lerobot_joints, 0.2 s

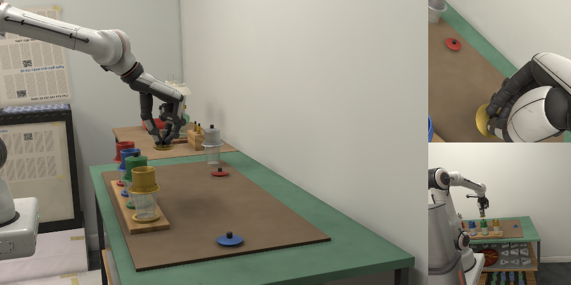R joints 13 -14 120 12 46 -51, 553 -34 988, 2 0 -100, 98 21 2, 2, tips 21 54 177, 34 77 179, 9 77 178, -15 59 82, -31 59 74. Torso joints 379. Base. Camera 307 -1441 1270, 26 94 -21, 96 -28 -3
{"j1.pos": 13.1, "j2.pos": -13.6, "j3.pos": 120.4, "j4.pos": 12.0, "j5.pos": 46.2, "j6.pos": -51.1, "grip.pos": 2, "thumb_x.pos": 21.2, "thumb_y.pos": 53.6, "thumb_z.pos": 176.6, "index_x.pos": 34.1, "index_y.pos": 77.0, "index_z.pos": 178.6, "middle_x.pos": 8.7, "middle_y.pos": 77.4, "middle_z.pos": 177.7, "ring_x.pos": -14.5, "ring_y.pos": 59.3, "ring_z.pos": 82.2, "little_x.pos": -30.7, "little_y.pos": 58.5, "little_z.pos": 74.2, "t1.pos": 379.2, "forward.pos": 0.0, "left.pos": 0.0, "turn_left.pos": 0.0}

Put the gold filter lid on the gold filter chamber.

{"j1.pos": 20.8, "j2.pos": -15.9, "j3.pos": 120.3, "j4.pos": 12.8, "j5.pos": 52.3, "j6.pos": -58.9, "grip.pos": 0, "thumb_x.pos": 22.4, "thumb_y.pos": 60.8, "thumb_z.pos": 174.8, "index_x.pos": 33.1, "index_y.pos": 73.1, "index_z.pos": 177.4, "middle_x.pos": 8.6, "middle_y.pos": 75.5, "middle_z.pos": 176.4, "ring_x.pos": -14.8, "ring_y.pos": 59.7, "ring_z.pos": 82.1, "little_x.pos": -30.2, "little_y.pos": 58.5, "little_z.pos": 74.1, "t1.pos": 379.2, "forward.pos": 0.0, "left.pos": -0.1, "turn_left.pos": 0.0}
